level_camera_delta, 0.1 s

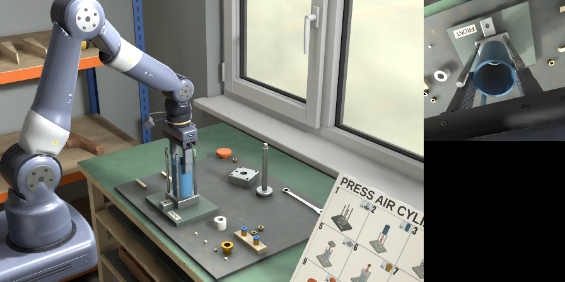R -99 675 1380, 0 100 1, -56 -1 83, 56. Base. Camera 826, -1 40 92, 100 2 0

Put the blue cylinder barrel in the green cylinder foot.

R499498500499500500490 B500500500
